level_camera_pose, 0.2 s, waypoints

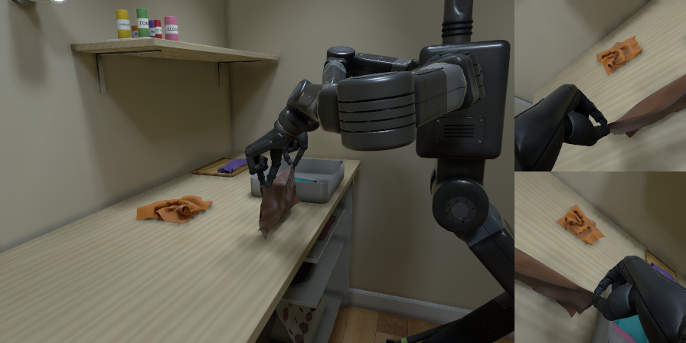R 101 238 1085, -5 100 -4, -92 -3 38, 0, tips 15 41 123, 16 55 124, 7 45 63, -10 43 56, -22 41 51. L 13 237 863, -1 100 6, 93 3 -38, 0, tips 15 -38 125, 17 -52 126, 6 -45 63, -10 -43 56, -22 -42 51. Base. Camera 1191, 0 24 97, 100 2 0
R525560521495600496408497538000t500500500i500500500m500500500r500500500l500500500 L503559466499600506593503462000t500500500i500500500m500500500r500500500l500500500 B500500500

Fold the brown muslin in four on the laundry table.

R528555520494600497408496538000t503522490i504479490 L506555464498600507593504462000t504469485i506529485m500500501r500501500
